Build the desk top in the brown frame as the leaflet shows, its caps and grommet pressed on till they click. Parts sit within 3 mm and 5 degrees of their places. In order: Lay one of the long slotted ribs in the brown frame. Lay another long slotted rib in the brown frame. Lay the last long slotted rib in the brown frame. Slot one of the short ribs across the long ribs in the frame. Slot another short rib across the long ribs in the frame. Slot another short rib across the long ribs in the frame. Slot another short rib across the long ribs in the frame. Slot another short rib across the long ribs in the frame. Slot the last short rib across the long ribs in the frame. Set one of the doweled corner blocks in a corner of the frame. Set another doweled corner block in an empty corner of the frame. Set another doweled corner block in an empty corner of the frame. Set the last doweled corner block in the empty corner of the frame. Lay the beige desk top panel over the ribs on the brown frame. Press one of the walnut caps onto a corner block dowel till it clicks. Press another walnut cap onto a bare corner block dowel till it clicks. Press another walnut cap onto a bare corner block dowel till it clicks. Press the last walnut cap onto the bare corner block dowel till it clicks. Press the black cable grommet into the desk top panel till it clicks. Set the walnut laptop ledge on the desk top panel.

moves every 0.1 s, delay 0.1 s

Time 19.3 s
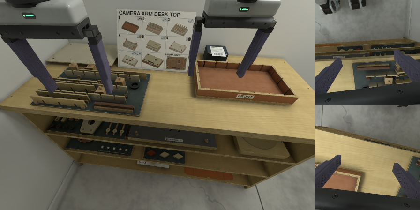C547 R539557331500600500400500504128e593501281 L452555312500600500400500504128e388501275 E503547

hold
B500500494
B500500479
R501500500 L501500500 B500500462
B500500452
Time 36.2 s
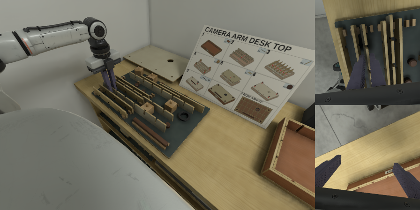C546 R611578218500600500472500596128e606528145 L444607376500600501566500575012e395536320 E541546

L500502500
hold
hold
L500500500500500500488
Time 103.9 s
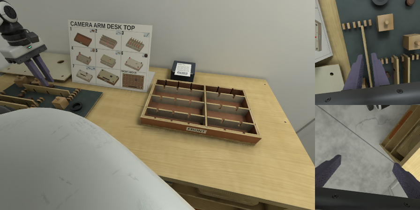C546 R611577218500600500472500596128e606528145 L375596374500600498480498402020e380530300 E541546

hold
hold
hold
hold
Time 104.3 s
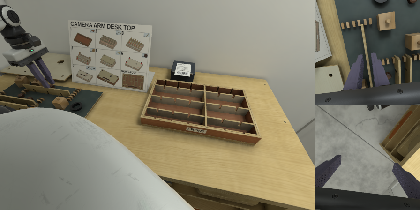C546 R611577218500600500472500596128e606528145 L376597374500600499480499402020e380530300 E541546

L500505501501500500500
L501512501
L501516501501500500500
L500517501
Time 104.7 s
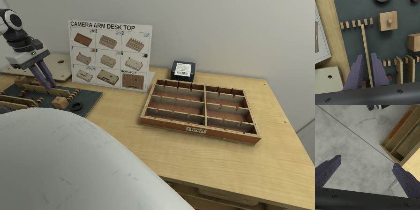C546 R611577218500600500472500596128e606528145 L376601374500600500480500402020e380530299 E541546

L499515500
L500512500
L500507500
hold
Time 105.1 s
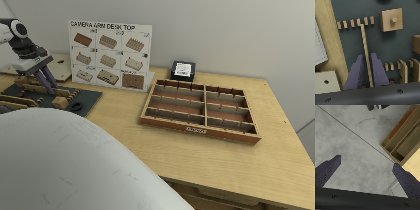C546 R611577218500600500472500596128e606528145 L376607374499600500480500402020e380530300 E541546

hold
L500500500500500500480
hold
hold
hold
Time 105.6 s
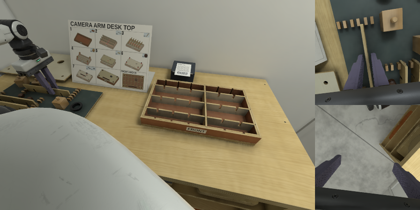C546 R611577218500600500472500596128e606528145 L376607374500600500480500402005e380530300 E541546

hold
hold
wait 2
L500489500
L500477500
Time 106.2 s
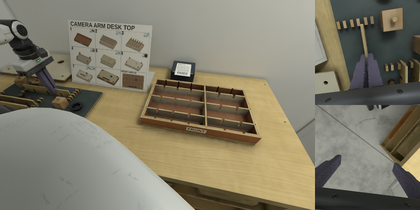C546 R611577218500600500472500596128e606528145 L376605374500600500480500402005e380530299 E541546

L501467499
L504461499500501500500
L520468495500506499500
L538480489500512499500
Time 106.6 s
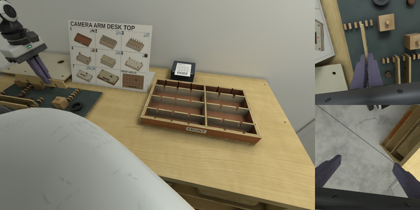C546 R611577218500600500472500596128e606528145 L380590373500600500476501403005e380529298 E541546

L553490486500517499500e496502492
L562497483499520498500e498504497
L566500483499521497500e501503503
L567500482499521497500e503502507
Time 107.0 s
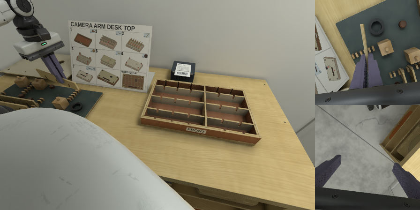C546 R611577218500600500472500596128e606528145 L405588366502600500450501414005e379529296 E541546

L567500482499522497500e506503513
L567500482499522497500e509506519
L567500482499523497500
L566499483499524496500
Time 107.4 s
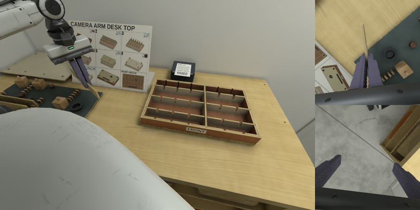C546 R611577218500600500472500596128e606528145 L434587359505600499424503435005e382532303 E541546

L566500483499526496500
L566500483499527497500
L565500483499522497500
L565499483500516497500
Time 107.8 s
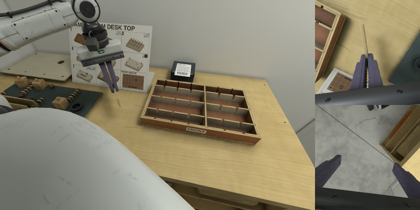C546 R611577218500600500472500596128e606528145 L463587351508600495405506468005e394535319 E541546

L565499485500515497500
L566499489501517497500
L567498494501520496500e551506531
L566498497501522496500e556502527
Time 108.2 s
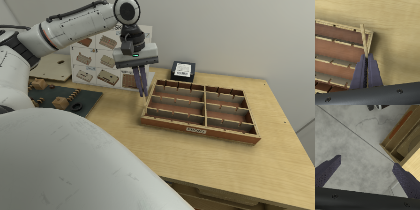C546 R611577218500600500472500596128e606528145 L493587346510599493401509494005e415539334 E541546

L561499498502521496500
L552502499502518496500
L532510500501511497500
L512516500
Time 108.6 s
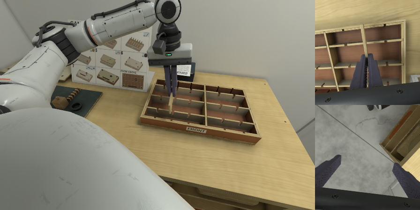C546 R611576218500600500472500596128e606528145 L514588345512599492403513521005e434539341 E541546

L502512501
hold
hold
hold
hold
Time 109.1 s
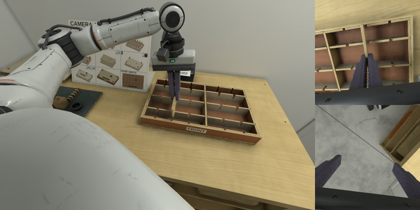C546 R611576218500600500472500596128e606528145 L515591345513599492403514521005e434541341 E541546

L499501500
L499503499
L499505499500500501500
L500505500499500501500
L500504500
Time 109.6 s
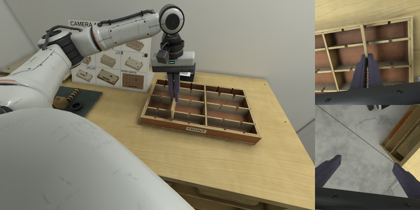C546 R611576218500600500472500596128e606528145 L515592345512599491403513520005e434541341 E541546

L498503500
L496503500499499500500
L496502500498498501500
L498502500498498501500
